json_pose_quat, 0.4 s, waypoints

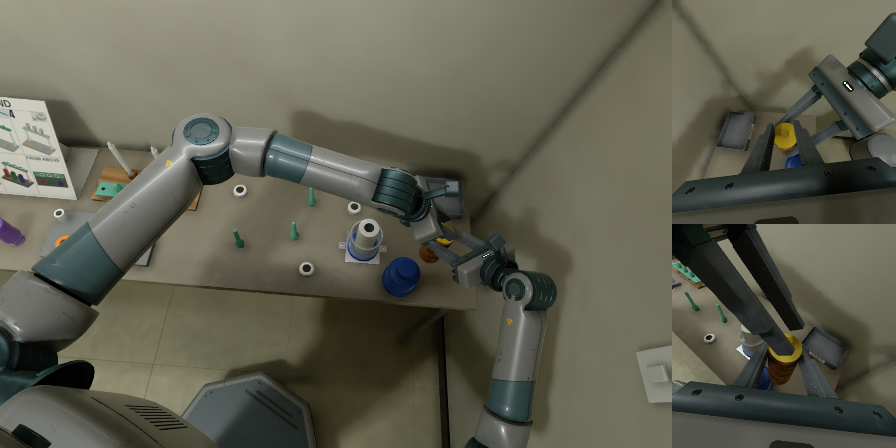R 737 -190 243, 39 66 -64, 86 -51 0, 54. L 737 -187 301, 44 -48 -76, -73 -68 0, 35. Base. Camera 256 -139 1076, 40 19 -90, 54 -84 6
{"right": {"position": [0.737, -0.190, 0.243], "rotation": [0.210, -0.785, -0.451, -0.368], "gripper": 0.054}, "left": {"position": [0.737, -0.187, 0.301], "rotation": [0.141, 0.859, -0.376, 0.318], "gripper": 0.035}, "base": [0.000, 0.000, 0.000]}

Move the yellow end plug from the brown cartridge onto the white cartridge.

{"right": {"position": [0.737, -0.189, 0.244], "gripper": 0.044}, "left": {"position": [0.739, -0.190, 0.285], "rotation": [0.141, 0.859, -0.375, 0.320]}}
